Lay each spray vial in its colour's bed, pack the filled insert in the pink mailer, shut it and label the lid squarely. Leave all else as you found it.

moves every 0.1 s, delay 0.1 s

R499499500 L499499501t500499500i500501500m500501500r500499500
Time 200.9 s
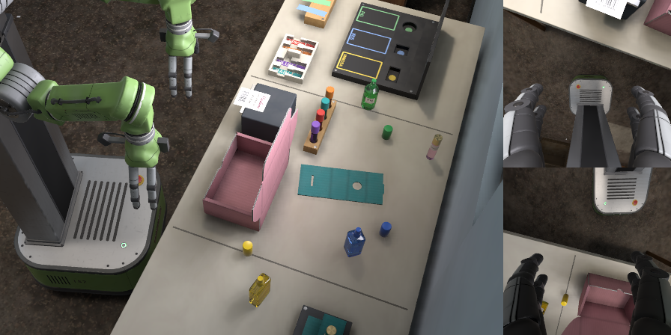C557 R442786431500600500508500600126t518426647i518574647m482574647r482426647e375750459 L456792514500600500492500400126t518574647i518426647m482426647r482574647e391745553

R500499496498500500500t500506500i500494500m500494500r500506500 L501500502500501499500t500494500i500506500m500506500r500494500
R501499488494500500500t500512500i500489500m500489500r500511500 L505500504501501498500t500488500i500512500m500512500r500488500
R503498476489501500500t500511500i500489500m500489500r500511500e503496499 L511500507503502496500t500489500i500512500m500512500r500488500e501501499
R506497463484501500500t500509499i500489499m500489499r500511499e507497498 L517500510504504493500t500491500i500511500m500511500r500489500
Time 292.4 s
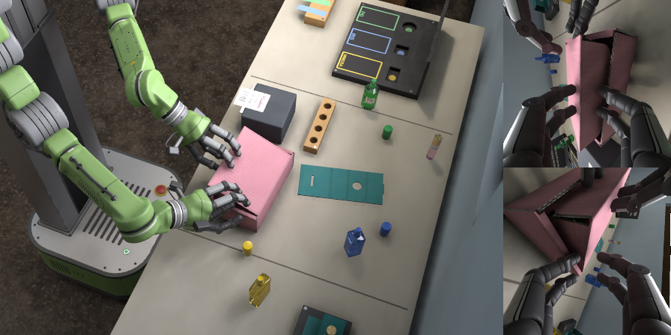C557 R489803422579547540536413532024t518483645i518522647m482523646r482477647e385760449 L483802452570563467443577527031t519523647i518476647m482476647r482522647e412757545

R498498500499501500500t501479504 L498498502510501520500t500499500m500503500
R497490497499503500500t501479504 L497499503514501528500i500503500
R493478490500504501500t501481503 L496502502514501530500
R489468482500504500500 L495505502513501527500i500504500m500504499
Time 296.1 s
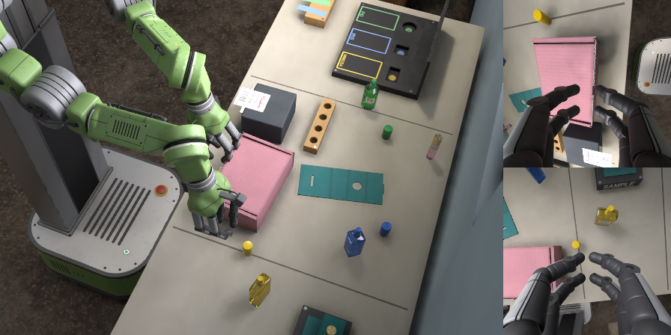C557 R482787401524596488455500411005t518490646i518511647m482511646r482489647e400736445 L479794454523597489414526543021t519519646i518481647m482481647r482519647e425744526

hold
B495498509
B487494525
R498499502500500500500 B478489544
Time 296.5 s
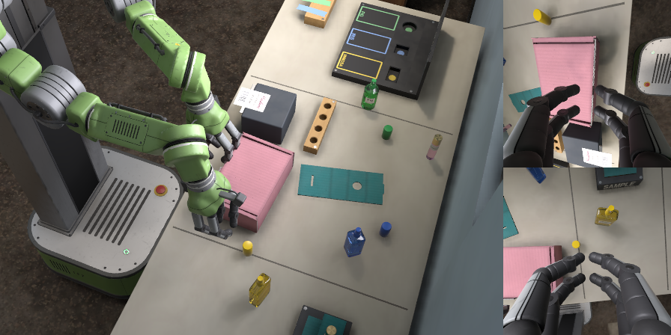C557 R482787402524596488456500410005t518490646i518511647m482511646r482489647e399736446 L479795454523597489413525543021t519519646i518481647m482481647r482519647e424744527

R495497502 B472486556
B469485563
B469486562
B473487554
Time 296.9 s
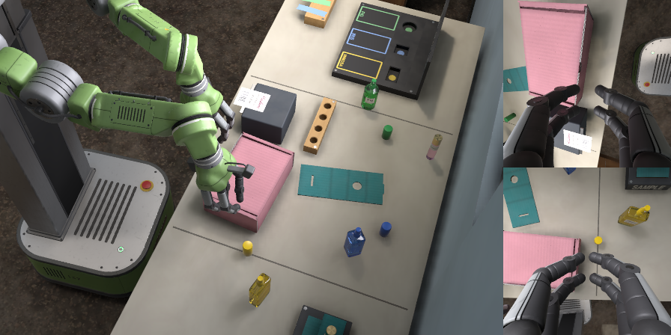C557 R485787419525596492470500405005t518490646i518511647m482511646r482489647e397736449 L474794470525597492408526529021t519519646i518481647m482481647r482519647e410744533

B481491539
L503501500 B491495520
hold
hold
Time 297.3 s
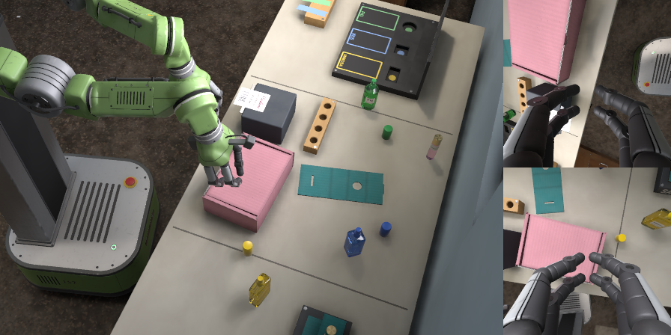C557 R486787432526596495482500402005t518490646i518511647m482511646r482489647e396736452 L469794481526597496405526518021t519519646i518481647m482481647r482519647e398744537

hold
hold
hold
hold
